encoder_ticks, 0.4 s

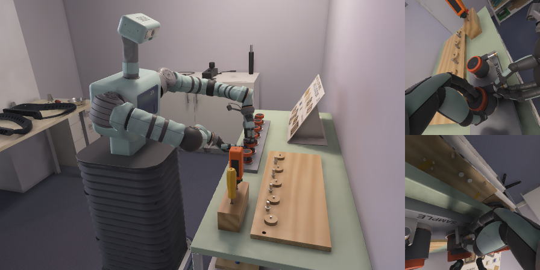R joints 79 2 -96 88 26 -84 -9, 443 181 45, 100 8 -2, -7 64 -77, 2, tips 13 29 104, 20 45 105, 5 42 103. L joints 49 62 -40 106 102 -79 8, 483 212 84, -6 12 -99, -50 86 13, 28, tips 13 -18 105, 19 -58 104, 5 -59 104. Torso joints 227. Base. Camera 681 -1055 661, -29 87 -40, 95 29 -5
2948,2066,955,3053,2345,1089,1950,2,13,29,104,20,45,105,5,42,103,2609,2759,1588,3252,3213,1153,2134,28,13,-18,105,19,-58,104,5,-59,104,227,0,0,2048

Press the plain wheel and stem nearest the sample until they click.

2945,2061,953,3071,2351,1055,1964,0,14,40,101,19,41,104,5,40,103,2615,2764,1580,3255,3220,1139,2146,34,13,-18,105,20,-66,106,6,-64,107,227,0,0,2048
